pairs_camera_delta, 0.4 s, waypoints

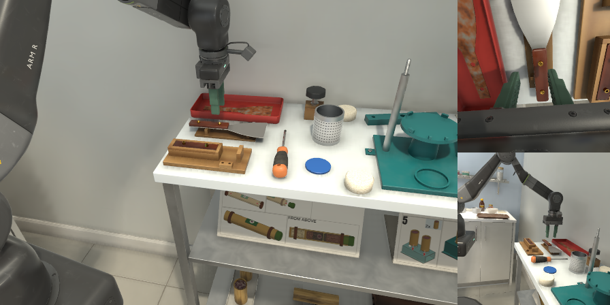R -28 -123 889, 5 81 58, -23 58 -78, 39. Base. Camera 492, -5 -82 -58

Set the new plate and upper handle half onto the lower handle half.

position x=-7 y=+6 z=-7 rotation rx=-0.5 ry=+0.0 rz=-0.1 | base forward=+1 left=+0 turn_left=+0.0
